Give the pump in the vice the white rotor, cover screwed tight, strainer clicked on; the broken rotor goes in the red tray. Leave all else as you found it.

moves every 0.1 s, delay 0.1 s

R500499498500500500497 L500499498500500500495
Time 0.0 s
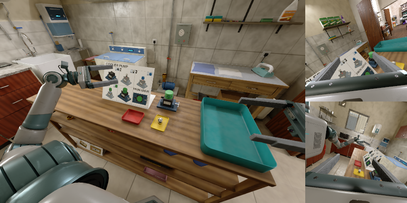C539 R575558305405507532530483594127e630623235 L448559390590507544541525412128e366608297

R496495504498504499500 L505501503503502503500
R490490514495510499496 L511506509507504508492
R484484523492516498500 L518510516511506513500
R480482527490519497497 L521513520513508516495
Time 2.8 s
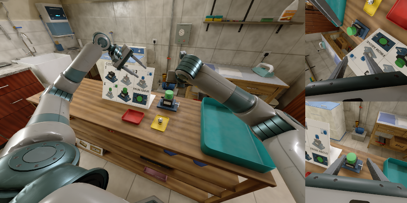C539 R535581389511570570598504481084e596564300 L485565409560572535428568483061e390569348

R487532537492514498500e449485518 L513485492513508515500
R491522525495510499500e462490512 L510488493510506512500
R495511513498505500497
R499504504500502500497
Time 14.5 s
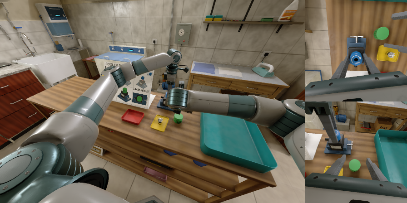C539 R545606364530575559590500455080e605555297 L531607398500600500466500406054e453556368

L500499498500567500500
L500499499500570500500
L500498499500571500500
Re500502500 L500498499500571500500e503496500
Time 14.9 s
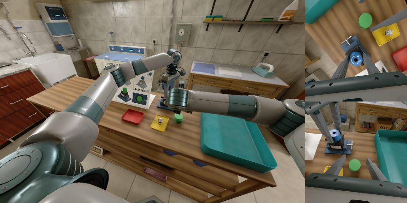C539 R545606364530575559590500455080e605555297 L531607398500600500411500455054e452555368

L500498498500571500500
L500498498500571500500
L500499498500571500500
L501499499500571500500
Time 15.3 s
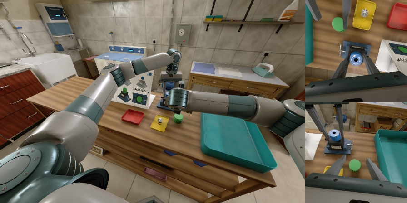C539 R545607364530575559590500455080e605555297 L531607398500600500406500533054e452554368

L501499499500571500500e503498500
L501499499500571500500
L500499498501571500500
L500499498501571500500
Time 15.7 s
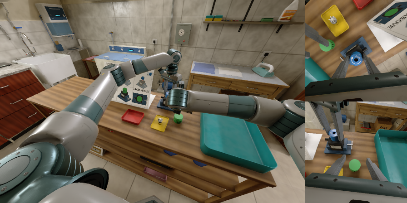C539 R545606364530575559590500455080e605555297 L531607398500600499449500586054e452553368

L500499498500571500500e502498500
L500499499500571500500
L500498499500570500500
L500499499500571500500
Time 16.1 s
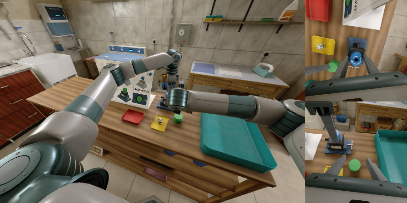C539 R545607364530575559590500455080e605555297 L531607398500600500535500594054e452553368

Re500501500 L500499498500571500500e503498500
L500499498500571500500
L501498498500568500500
L500498499500557500500
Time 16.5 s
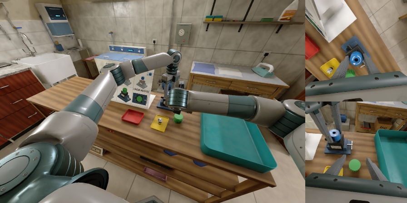C539 R545606364530575559590500455080e605555297 L531607398500600500591501541054e452552368

L501498499500543500500
L500499499501525500500
hold
L500499498500504500500
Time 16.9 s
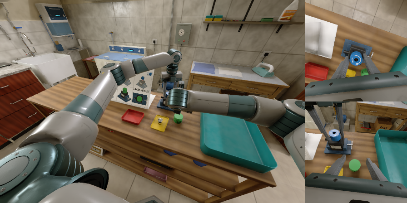C539 R545606364530575559590500455080e605555297 L531607398499600500600501505054e452552368

L500499498500501500475
hold
hold
hold
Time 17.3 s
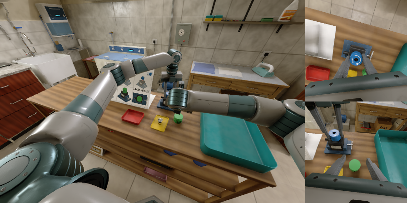C539 R545606364530575559590500455080e605555297 L531607398500600500600500504045e452553368

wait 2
L500498499500478500500
Re500501500 L500498499500455500500e502499500
L500498499500437500500
L500497499501430500500
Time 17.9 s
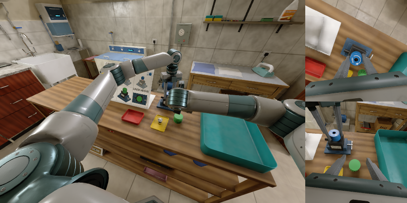C539 R545606364530575559590500455080e605555297 L531607398500600500591500541045e452552368

L500497499501427500500
L500497499501427500500e502501500
L500497499501427500500
L500496498501427500500
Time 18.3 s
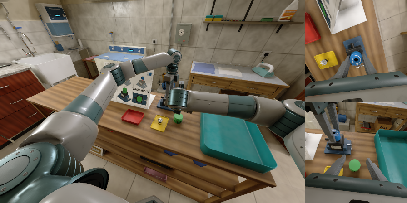C539 R545607364530575559590500455080e605555297 L531607398500600500533500594045e452553368

L500496498501427501500e503500500
L499496498501426501500e503500500
L499496498501426501500e504499500
L499496498500427501500e504500500
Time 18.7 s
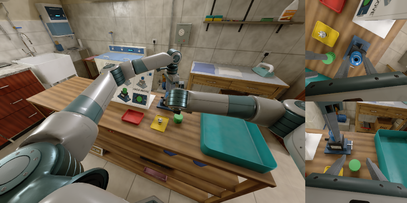C539 R545607364530575559590500455080e605555296 L531607398500600500453500588045e452553368

L499495498500427501500e504500500
L499495498500427501500e505500500
L500495498500427501500e505500500
L500495498500427501500
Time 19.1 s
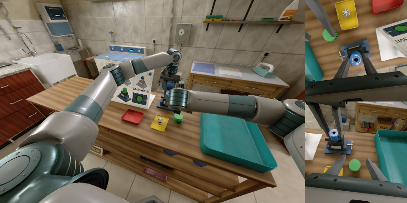C539 R545606364530575559590500455080e605555296 L531606398500600500404500527045e452553368

L500495498500427501500
L500494498500426501500
L500494498500426501500e506500500
L500494498500427501500e506499500
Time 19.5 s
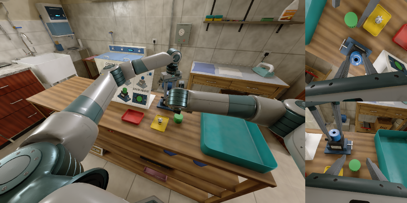C539 R545606364530575559590500455080e605555296 L531606398500600500415500447045e452554368

L500494498500427501500e506498500
L500494498500431500500
L500494498500449500500
hold
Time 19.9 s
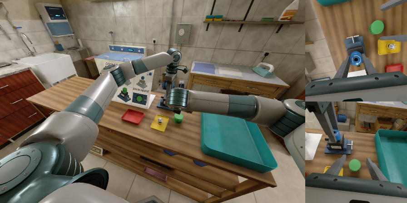C539 R545606364530575559590500455080e605555296 L531605398500600500474500403045e452554368

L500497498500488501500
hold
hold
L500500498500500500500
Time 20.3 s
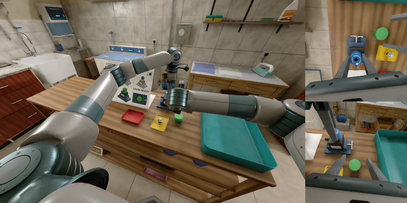C539 R545606364530575559590500455080e605555297 L531605398500600500484500401045e453554368

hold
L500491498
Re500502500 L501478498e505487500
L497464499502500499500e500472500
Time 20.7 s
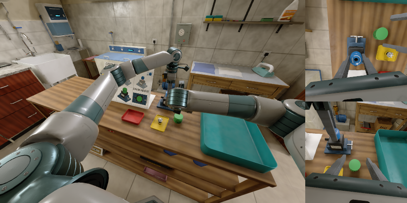C539 R545606364530575559590500455080e605555297 L531603398500600500484500401045e453553368

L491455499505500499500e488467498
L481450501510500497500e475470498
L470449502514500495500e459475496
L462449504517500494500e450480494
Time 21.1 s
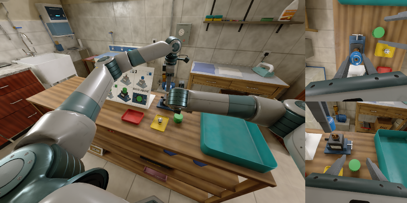C539 R545606364530575559590500455080e605555297 L526588399503600509484510402045e445543368

L456450505519500493500e444483491
R496494505500497500492 L454451505519500494500e443485488
R488485516501491500500 L452451506519500494500
R480477530502485500489 L451452507519500494500
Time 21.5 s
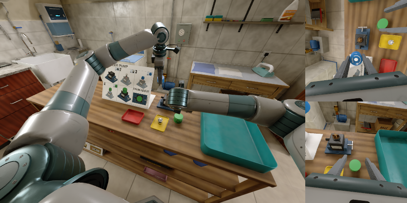C539 R543604367527575561592500460061e605554297 L509570402511594533486534407045e426537364

R475472542503481500500 L450453508518500494500
R473472552503478500490 L449455509518500494500
R475475559503477500500 L449455509518500494500
R480480558503479500495e489493505 L453460508516500495500
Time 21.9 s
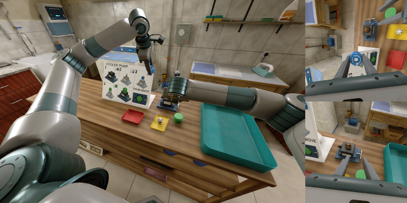C539 R535596384512573567598500483046e602550298 L493556405518584551489553416045e408536358

R485485550503483500500e489496505 L460466507514500496500
R491490536503488500500e491497504 L472476504510500497500
R496495520502493500500e495500502 L484485502
Le494500496
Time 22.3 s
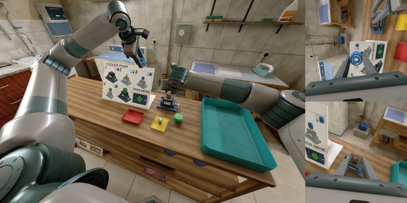C539 R532594395504572569600500495046e599548300 L484549407521578559491562422045e398537352

hold
hold
hold
hold
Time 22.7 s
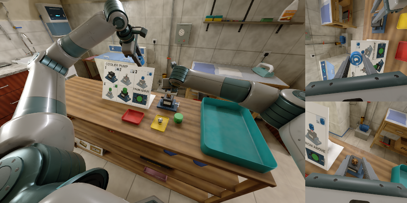C539 R532594396503572570600500496046e599548300 L484549407521577560491562422045e397536352

hold
R500506501
R501513504
R500520506
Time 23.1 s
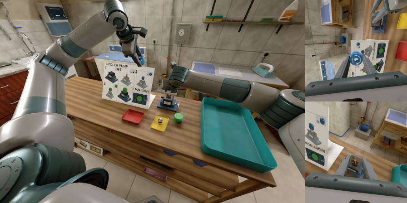C539 R532595397503572570600500496046e599549300 L484549407521577560491562422045e397536352

R500522507
R500521506
R501518505
R501512503
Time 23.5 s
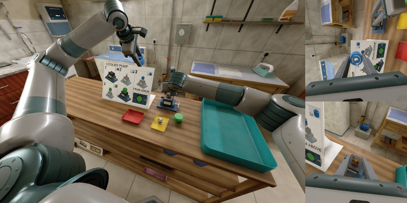C539 R532603399503572570600500496046e597554300 L484549407521577560491562422045e397536352

hold
hold
R500499499500500500469
hold
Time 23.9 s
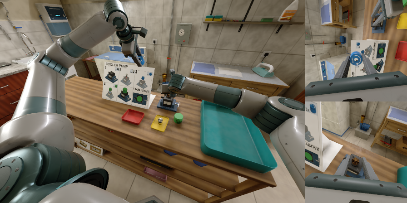C539 R532604400503572570600500496038e597555301 L484549407521577560491562422045e397536352

hold
hold
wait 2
R501485498
R500472498
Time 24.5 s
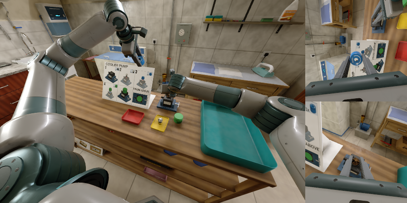C539 R532604400503572570600500496028e597555301 L484549407521577560491562422045e397536352

R496463496500498500500
R489464492500497500500
R474478484500492500500
R459492477501488500500
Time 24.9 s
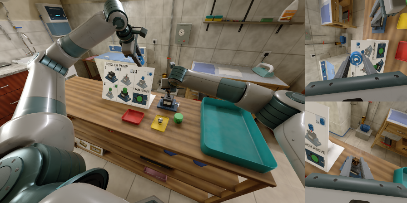C539 R528593398501572570600500499028e597549301 L484549407521577560491562422045e397536352

R446505470500483500500
R439512466500481500500
R436515464500480500500e487509505
R435516463500480501500
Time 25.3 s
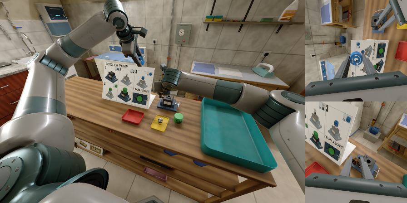C539 R510596389487572569598500519028e593551302 L484549407521577560491562422045e397536352

R435515462500480500500
R434515462500480501500
R435516462500480500500
R437516463500480500500
